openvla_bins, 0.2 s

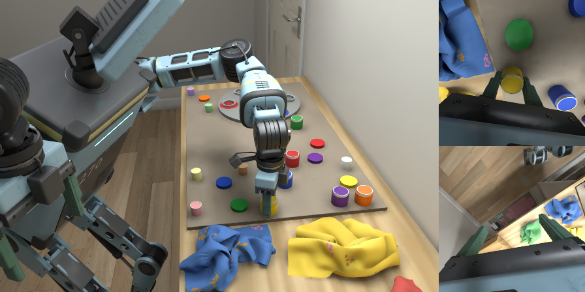R -232 123 508, 6 85 53, 32 -52 79, 110. L 129 149 972, 6 85 53, 32 -52 79, 43. Base. Camera 1484, -6 -85 -53

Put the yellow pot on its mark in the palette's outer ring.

128 128 128 128 128 128 255 128 128 128 128 128 128 77 128 128 128
